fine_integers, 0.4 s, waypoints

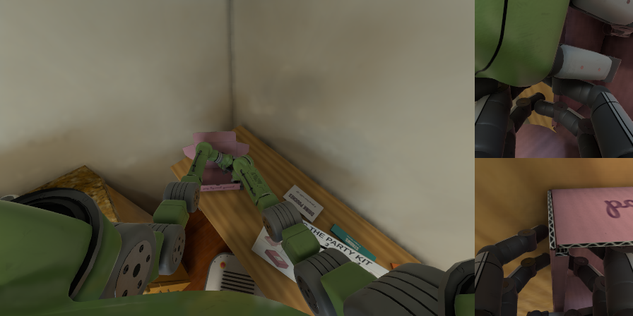R 560 73 27, 23 10 -97, -23 97 4, 12, tips 19 -12 145, 18 16 145, -18 12 146, -18 -11 146. L 606 81 81, 20 -68 -70, -19 68 -71, 0, tips 19 -9 140, 18 -14 149, -18 -18 150, -18 -14 134. Base. Camera 99 10 863, 59 10 -80, 16 -99 0
55962,7267,2705,-3254,28751,1027,1205,1852,-1214,14546,1842,1591,14506,-1842,1186,14583,-1842,-1080,14567,60646,8062,8088,-3834,27762,-11564,0,1931,-905,13967,1842,-1442,14891,-1842,-1794,14967,-1842,-1396,13446,0,0,0

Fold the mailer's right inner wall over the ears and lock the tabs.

56179,7323,2516,-3252,28793,1004,1093,1824,-1123,14449,1842,1581,14410,-1842,759,14357,-1842,-846,14502,60271,8387,6281,-3809,27881,-11528,7,1825,-1925,13215,1842,3053,12062,-1842,2720,12175,-1842,-2656,12786,-1,-11,-6
